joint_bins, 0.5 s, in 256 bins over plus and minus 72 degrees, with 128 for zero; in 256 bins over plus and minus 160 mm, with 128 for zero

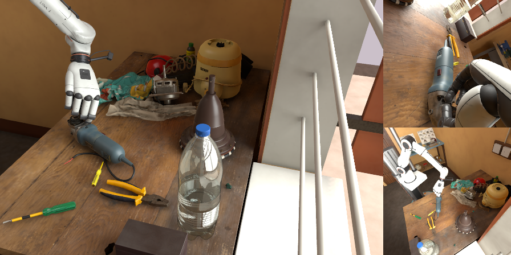R joints -25 35 109 -61 75 97, 511 75 826, -28 -10 -96, 32 -95 0, 0, tips 24 53 155, 26 80 157, 9 61 104, -14 58 90, -31 56 81. Torso joints 534. Base. Camera 711 -999 1511, 14 81 -56, 99 -15 3

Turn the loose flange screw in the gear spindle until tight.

133 135 115 138 146 132 0 128 132 127 128 124 127 128 128 128 128 128 129 128 127 130 128 128 128 128
